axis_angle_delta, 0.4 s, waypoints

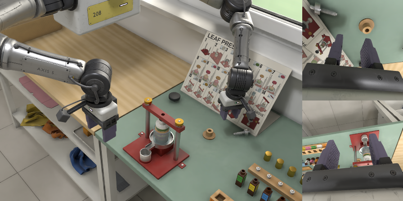R 471 -341 326, 0 0 -100, -100 0 0, 60. L 555 179 135, -9 5 -99, -47 -88 0, 37. Base. Camera 1067 -728 994, -56 54 -63, 68 73 2

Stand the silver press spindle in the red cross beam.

right position: 0.0 0.0 0.0
left position: 2.0 3.5 -3.4; rotation: 0.00 0.02 1.00 36.2
base: 0.0 0.0 0.0
